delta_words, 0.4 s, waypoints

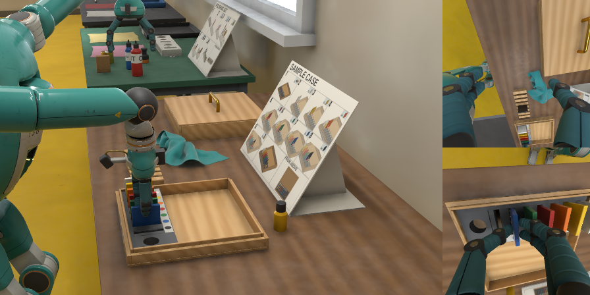R -161 563 1100, -2 99 16, -21 -16 96, 9, tips 0 -14 145, 12 11 146, -12 12 146. L -271 361 1759, 1 100 0, 100 -1 1, 110, tips 0 64 146, 12 -63 146, -12 -63 146. Base. Camera 638, 0 36 93, 100 0 0

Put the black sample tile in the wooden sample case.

R up 22 away 3 tipaway 0 open 1t500500500i500500500m500500500 L right 0 open 1t500500500i500500500m500500500
